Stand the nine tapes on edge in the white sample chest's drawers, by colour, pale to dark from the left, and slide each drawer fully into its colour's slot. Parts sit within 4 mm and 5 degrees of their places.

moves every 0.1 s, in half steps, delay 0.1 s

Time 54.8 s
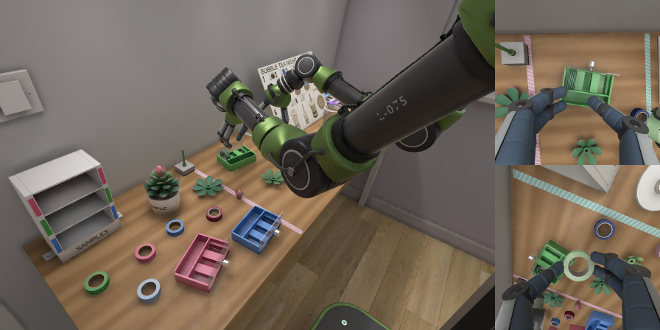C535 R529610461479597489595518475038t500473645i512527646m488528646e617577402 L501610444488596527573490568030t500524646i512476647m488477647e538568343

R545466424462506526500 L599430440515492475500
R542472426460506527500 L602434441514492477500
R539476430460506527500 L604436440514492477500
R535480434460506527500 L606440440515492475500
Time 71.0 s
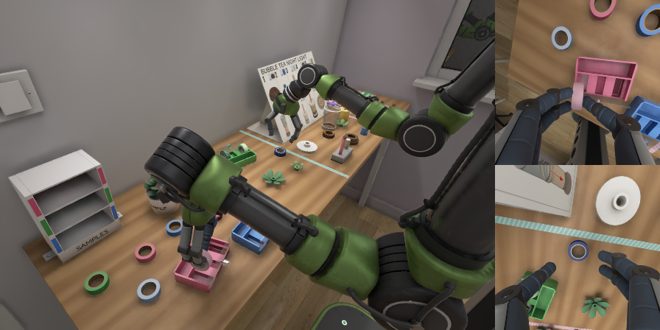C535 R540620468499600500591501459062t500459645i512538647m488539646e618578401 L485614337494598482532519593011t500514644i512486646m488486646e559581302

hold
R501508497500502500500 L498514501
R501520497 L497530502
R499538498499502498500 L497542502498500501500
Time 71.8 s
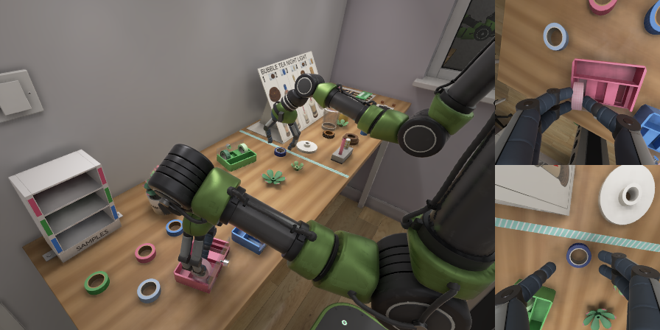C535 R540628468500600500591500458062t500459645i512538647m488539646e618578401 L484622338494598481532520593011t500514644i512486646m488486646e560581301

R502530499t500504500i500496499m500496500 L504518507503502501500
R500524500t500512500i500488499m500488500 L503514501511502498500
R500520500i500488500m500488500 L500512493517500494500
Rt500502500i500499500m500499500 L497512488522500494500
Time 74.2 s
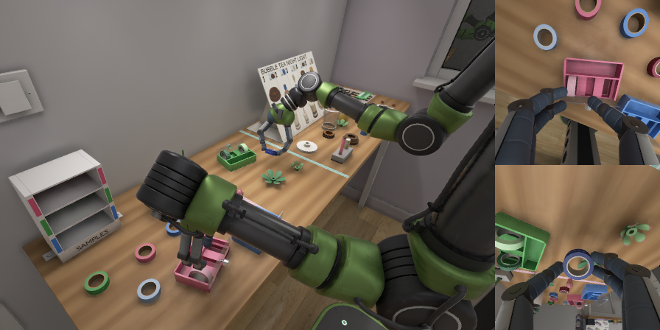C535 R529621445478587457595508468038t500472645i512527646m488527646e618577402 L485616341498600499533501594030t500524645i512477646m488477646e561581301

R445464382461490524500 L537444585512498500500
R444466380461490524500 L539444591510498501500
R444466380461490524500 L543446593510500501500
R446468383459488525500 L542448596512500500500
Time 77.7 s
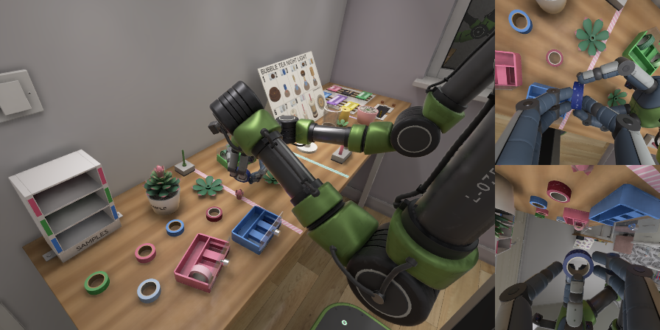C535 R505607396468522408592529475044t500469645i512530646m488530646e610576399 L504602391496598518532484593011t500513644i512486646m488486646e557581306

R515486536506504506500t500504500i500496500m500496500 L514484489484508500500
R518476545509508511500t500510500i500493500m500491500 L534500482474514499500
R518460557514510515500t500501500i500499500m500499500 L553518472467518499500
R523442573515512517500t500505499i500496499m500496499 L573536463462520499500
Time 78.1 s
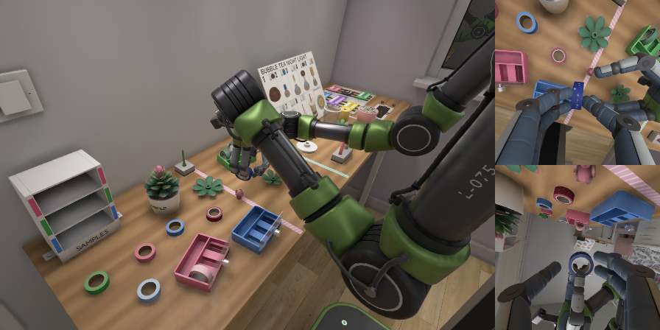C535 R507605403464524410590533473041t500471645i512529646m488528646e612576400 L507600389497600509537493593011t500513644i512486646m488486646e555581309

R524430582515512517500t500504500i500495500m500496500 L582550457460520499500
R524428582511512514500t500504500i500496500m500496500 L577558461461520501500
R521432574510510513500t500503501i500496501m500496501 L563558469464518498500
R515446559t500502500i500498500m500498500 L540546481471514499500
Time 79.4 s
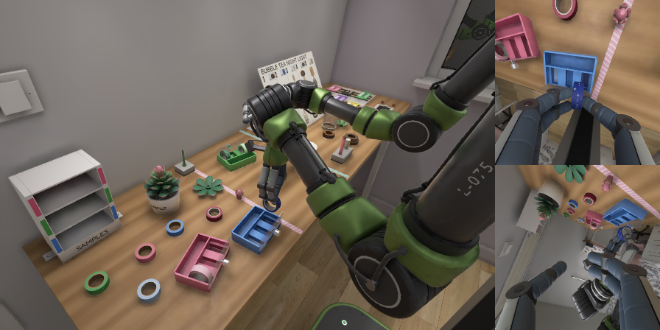C535 R512587423453529417583547469031t500475645i512523647m488523647e615576404 L524614380496597475553524582011t500513644i512486646m488486646e558581308

hold
L501500497
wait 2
L502516499497502502500
L502532499493502504500
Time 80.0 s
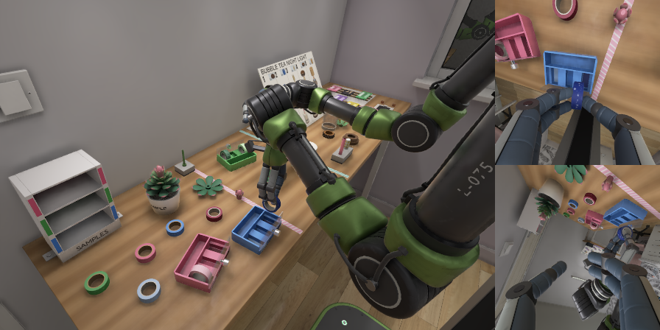C535 R512587424453529417583547469031t500475646i512523647m488523647e615576404 L524614380496597475553524582011t500513644i512486646m488486646e558581308

L502544499493502504500
L503546501
L504540502
L505530504
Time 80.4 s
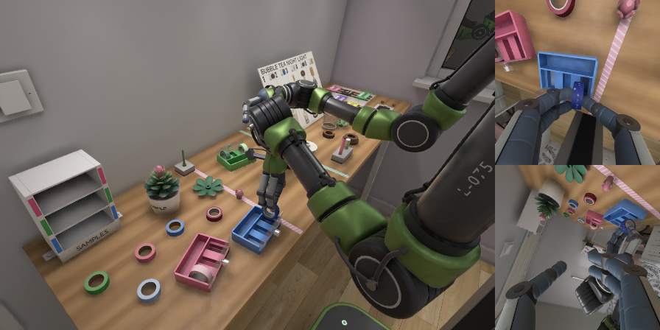C535 R512587424453529417583547469031t500475646i512523647m488523647e615576404 L524621380494596471553528580011t500513644i512486646m488486646e559581308

L508522505t500491497m500510496
L507516508
L503514501510500494500
L497512490521500488500
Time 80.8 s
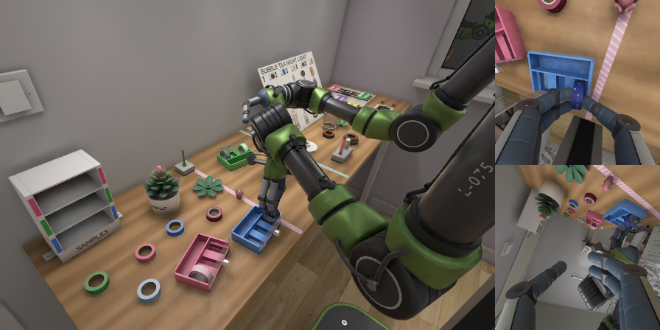C535 R512587424453529417583547469031t500475646i512523647m488523647e615576404 L525625381494596472553526580011t500514645i512486646m488486646e559581307

L492512484527500483500
L491510482526500484500
L493506488519500489500
hold
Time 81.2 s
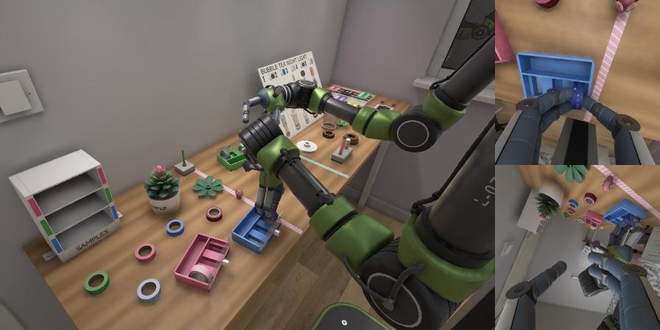C535 R512587423453529417583547469031t500475646i512523647m488523647e615576404 L523627379503599486555510583011t500514645i512486646m488486646e561581302

hold
hold
hold
hold
R503496501501502502500 Lt500495499i500504499m500505499
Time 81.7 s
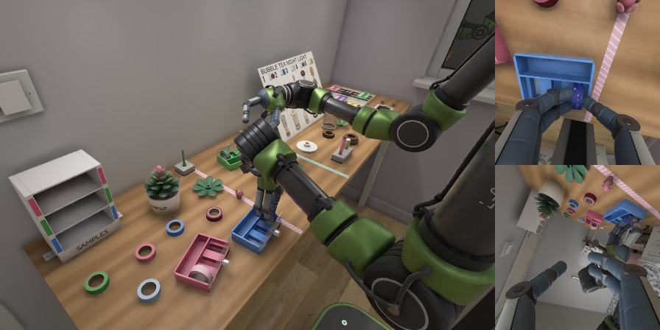C535 R512587424453529417583547469031t500475646i512523647m488523647e615576404 L523627379504599488555508583011t500514645i512486646m488486646e562581302

R504492502504502502500 Lt500499500i500501500m500501500
R505488509508504505500 Lt500501500i500498500m500498500
R506484513510506505500 L502496499t500503500i500497500m500497500
R508480516514508508500 L502484499t500504500i500496500m500497500
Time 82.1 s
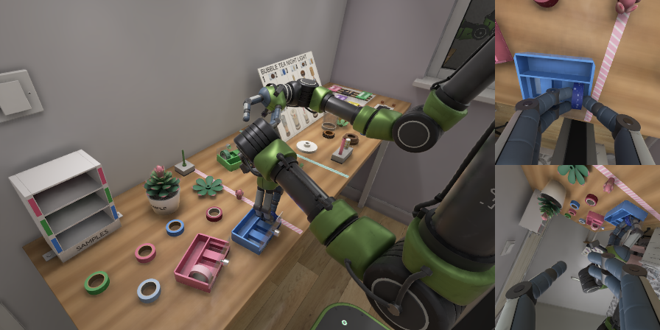C535 R512586425450530419581550469031t500475646i512523647m488523647e615576404 L523627379504599488555508583015t500515645i512484646m488484646e562581302

R510476520517510509500 L502468499
R510472524521512511500 L502456499501502502500t500503500i500499500m500498500
R511470526523514512500 L500456500504504502500t500504500i500497500m500496500
R509468527523514512500 L497460511510510508500t500513500i500489500m500488500
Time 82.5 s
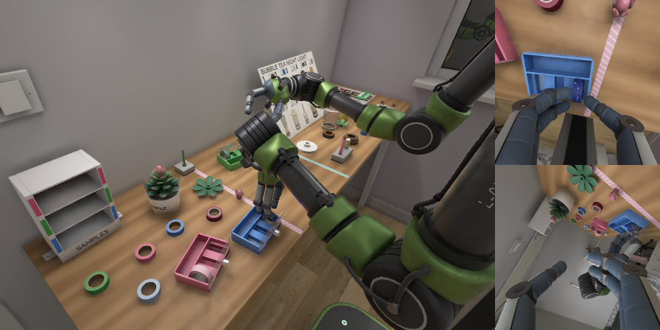C535 R513582429443536426576558470031t500475646i512523647m488523647e618577402 L523621379503599488556508583021t500520645i512481646m488481647e561581302

R512468528523514512500 L492468526517514513500t500520500i500480500m500480500
R512466528523514512500 L482478560524520516500
R511468526523514512500 L471486590528522518500t500511500
R508468525522512513500 L462496614525522518500i500495500
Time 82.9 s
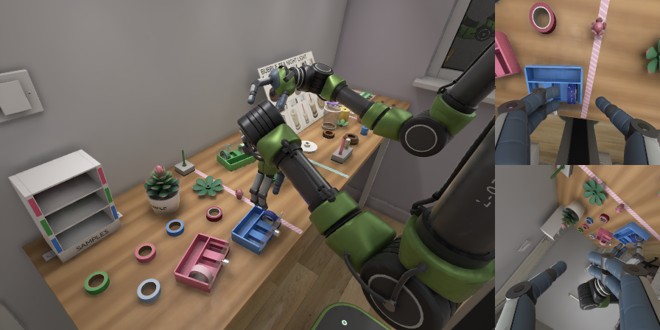C535 R515577434435542437569567473031t500475646i512523647m488523646e620578401 L520617388494600500563503578058t500538645i512463646m488463647e560581305

R508472525521510511500 L458504624522520517500
R508476521517510509500 L459508621518518515500
R508480516514508508500 L462510612516514511500
R506484510510506505500 L469508589512510509500
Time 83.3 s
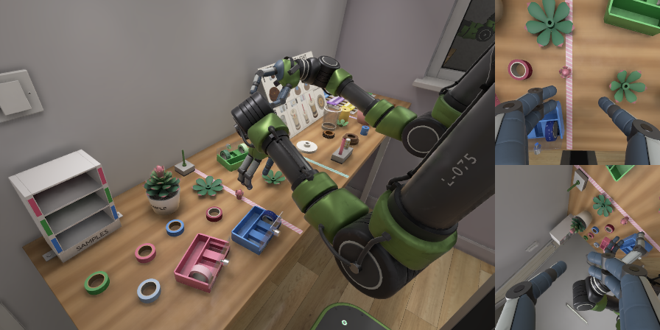C535 R516573439429544445564573476031t500475646i512523647m488523647e622578400 L513618408487598512571501570061t500540645i512461646m488462647e553579317

R506486506508504505500 L480506564510506505500
R504492502 L488502535507504503500
R503496501 L495500515
hold
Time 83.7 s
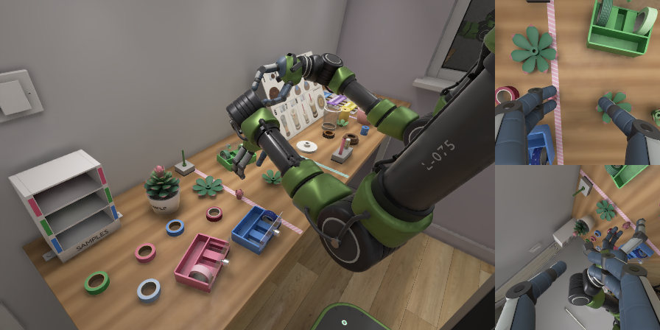C535 R516571440427545448562575477031t500475646i512523647m488523646e622579400 L510619417485597516573500568061t500540645i512461646m488462647e550578322

hold
hold
B501501504
B505502516
B511505532
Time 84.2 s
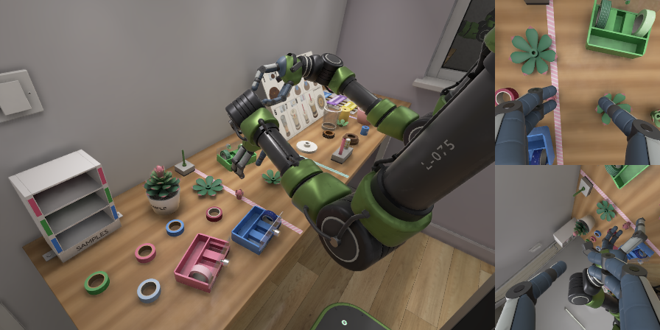C535 R515571439428544447562575478031t500475646i512523647m488523647e620579400 L509619416484597516573500569061t500540645i512461646m488462647e549578321

B517508547
B521510559
B523512567
B523512569
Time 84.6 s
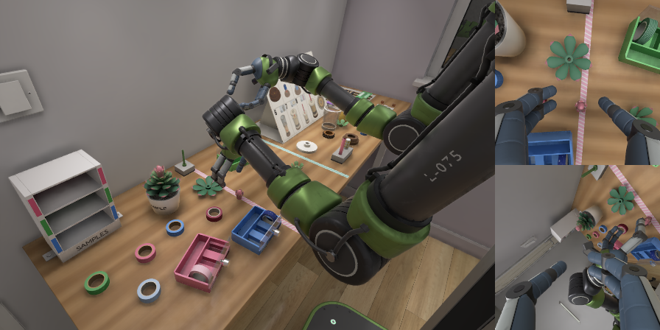C535 R496571428435544439564575486031t500475646i512523647m488523647e605578403 L492619405482597514563500577061t500540645i512461646m488462647e544578316

B522512567
B520510561
B516509550
B512506535
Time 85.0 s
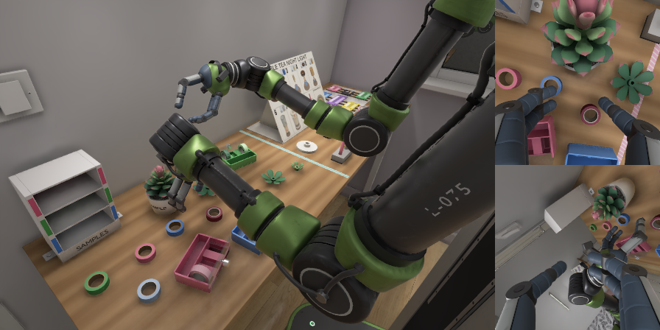C535 R467571405448545427566575499031t500475646i512523647m488523647e580579401 L469619381480597511547500588061t500540645i512461646m488462647e537578304

B506503518
hold
hold
hold
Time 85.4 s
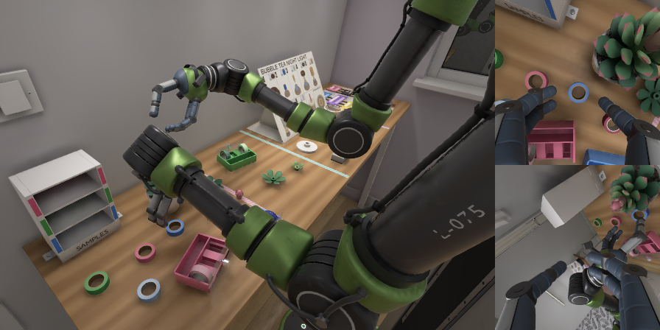C535 R459571395453545424566575504031t500475646i512523647m488523647e572579400 L462620372480597510541499591061t500540645i512461646m488462647e536578300

hold
hold
hold
hold
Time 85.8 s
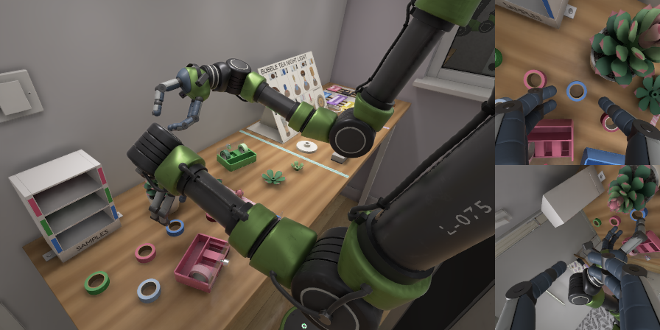C535 R459571396453545424566575503031t500475646i512523647m488523647e572579400 L462619372479597509541500591061t500540645i512461646m488462647e536578300

hold
L504500499
L502508500
L502520500
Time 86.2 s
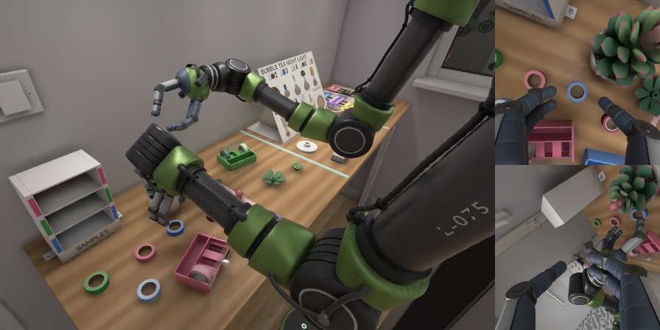C535 R460571396453545424566575503031t500475646i512523647m488523647e572579400 L462619372479597509541500591061t500540645i512461646m488462647e536578300

L502536500
L504548499
L504550499
L504548499
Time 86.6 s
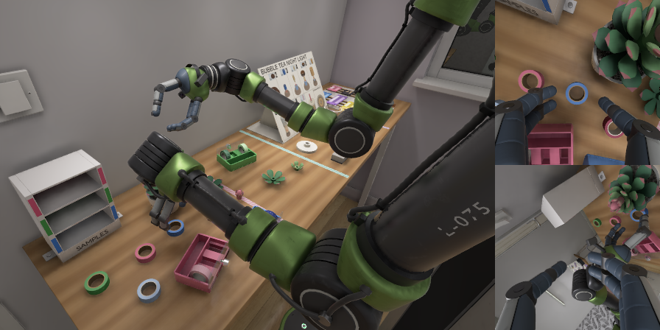C535 R459571396453545424566575503031t500475646i512523647m488523647e572579400 L462625373480597509541500591061t500540645i512461646m488462647e536578300

L502540498
L502532498t500496500i500504500m500504500
L502524498t500488500i500512500m500512500
L502520500t500488500
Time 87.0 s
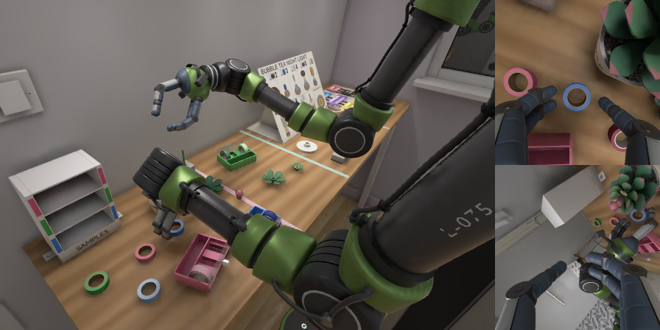C535 R460571396453545424566575503031t500475646i512523647m488523647e572579400 L463633372480597509541500591058t500538645i512463646m488463647e537578300

L502512500t500497500i500503500m500503500
Lt500498500i500502500m500502500
Lt500497500i500502500m500502500
Lt500491498i500506499m500506499
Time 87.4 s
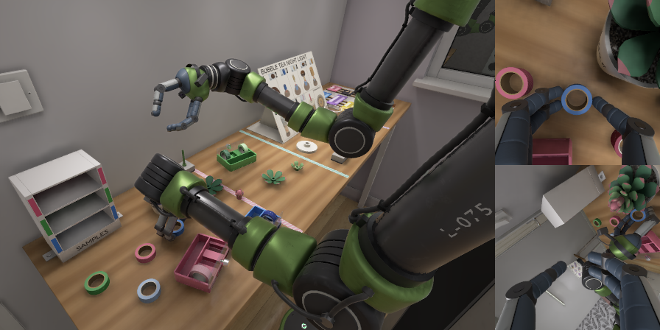C535 R460571396453545424566575503031t500475646i512523647m488523647e572579400 L463635373479597509541500591043t500531646i512470646m488471647e537578300

Lt500488497i500509498m500509498
L500498498t500489497i500510498m500510498
L502488498t500489497i500511498m500510498
L502476498502498498500
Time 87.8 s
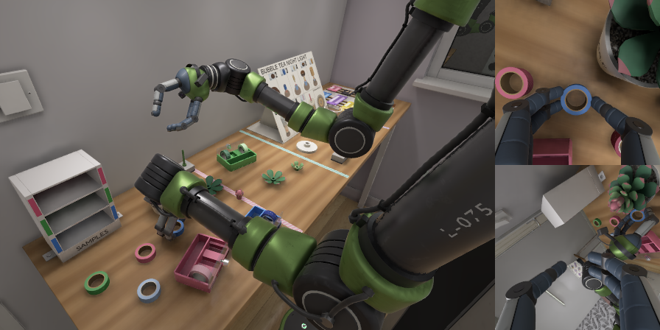C535 R460571396453545424566575503031t500475646i512523647m488523647e572579400 L463635372479597509541500591038t500527645i512472646m488473646e537578300

L508466497503492493500t500493499i500507499m500506499
R504498497 L513460492506484487500
R513500490502500502500 L524450486509476480500i500506499
R528504482505500503500 L535436479513470476500t500493499m500505499
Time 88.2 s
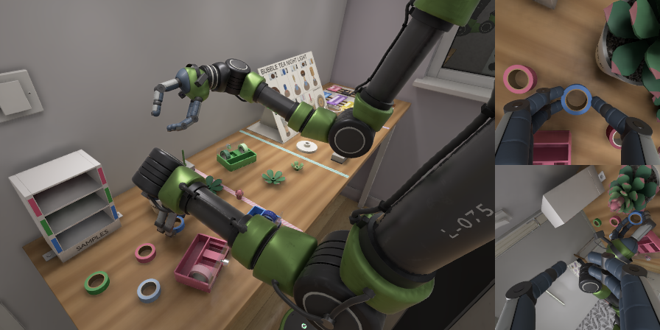C535 R460571396453545424566575503031t500475646i512523647m488523647e572579400 L464630372482598510537497593038t500528645i512472647m488473646e537578299

R550510466509502505500 L541424474514466472500t500494499
R568516454513504506500 L540416472514464472500i500505499
R584522439520504509500 L528414474514464470500i500506499
R587528431526504512500 L515414476514464470500t500493498
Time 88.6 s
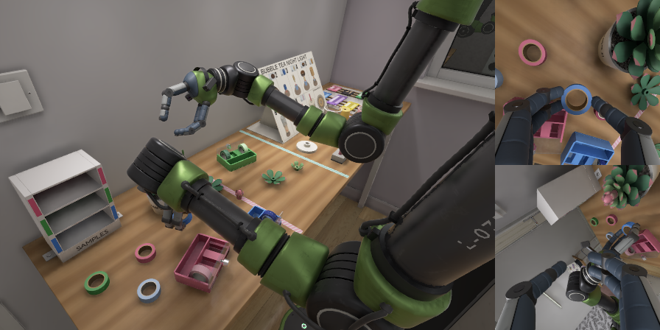C535 R468573390451547427564577507031t500475646i512523647m488523647e584581394 L470617368496599516515484598039t500528646i512472647m488473646e541580295

R576534428531506516500 L491416483514464470500
R557540435535506519500 L474420490514464470500t500495499i500504499m500504499
R530540445535506519500 L455430497514464470500
R504540457537506521500 L448440502514464472500i500505499
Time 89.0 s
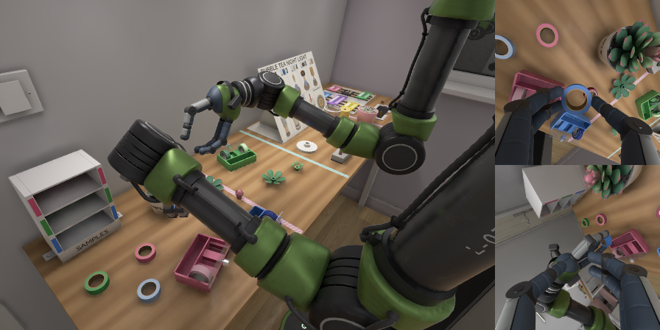C535 R479579380445554437558580517031t500475646i512523647m488523647e598581387 L470605366508597524494477597039t500528645i512472647m488473646e539579295

R481536468537508521500 L446456506512466472500
R469534478537508521500 L454472507510468474500
R465528485535508519500 L471486506509476480500
R468522489533506515500 L484496502506482487500
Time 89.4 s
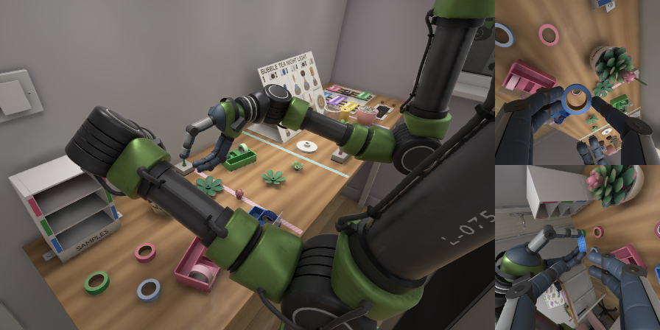C535 R477585375436559452550581532031t500475646i512523647m488523647e604581386 L461596367518593533471473592039t500528645i512472647m488473646e531577297

R476514491526506512500 L494498501505490493500
R487510494518504510500
hold
R500502498505500503500
